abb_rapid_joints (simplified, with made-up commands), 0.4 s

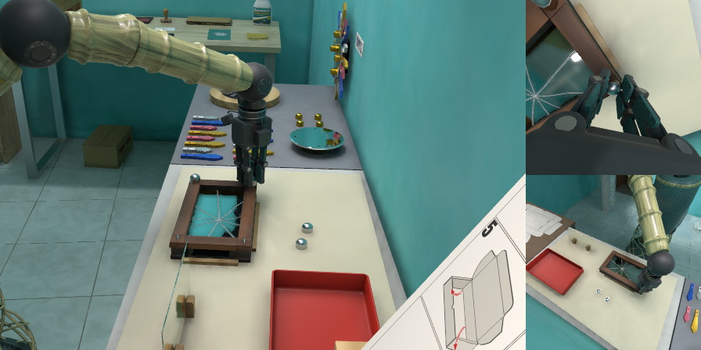R joints 131 -4 38 73 -29 -67 93, 833 117 80, 0 0 -100, 78 62 0, 22. Torso joints 407. Base. Camera 866 -1093 694, 0 89 -45, 100 2 3
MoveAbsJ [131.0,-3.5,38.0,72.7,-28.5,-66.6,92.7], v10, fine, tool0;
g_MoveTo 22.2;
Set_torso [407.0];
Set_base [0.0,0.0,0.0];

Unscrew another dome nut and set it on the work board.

MoveAbsJ [126.0,1.7,48.2,72.4,-40.7,-71.0,47.7], v150, fine, tool0;
g_MoveTo 8.3;
Set_base [0.1,0.0,0.0];
